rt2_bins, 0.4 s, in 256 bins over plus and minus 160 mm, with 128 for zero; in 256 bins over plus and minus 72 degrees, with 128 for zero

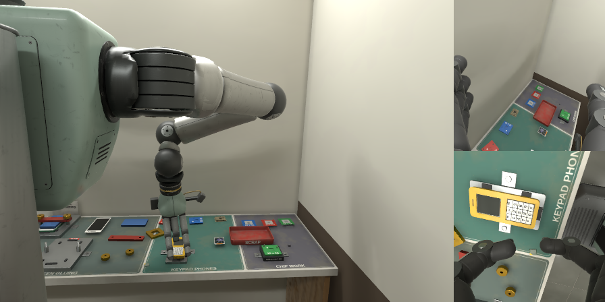R 342 -224 92, 15 -3 -99, -96 -23 -13, 24, tips 0 -23 129, 23 99 132, 0 18 130, -23 102 130. L 502 -119 516, 41 -89 -21, -89 -44 11, 126, tips 0 76 145, 23 -74 147, 0 -74 147, -23 -74 147. Base. Camera -417 -300 500, 98 -10 -20, -10 -100 2

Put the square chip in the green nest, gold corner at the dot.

0 124 183 87 130 141 134 209 128 129 129 128 129 127 128 132 130 128 130 126 128 129 128 128 128 128 0 128 128 128 128 128 128 128 128 128 128 128 128 128 128 128
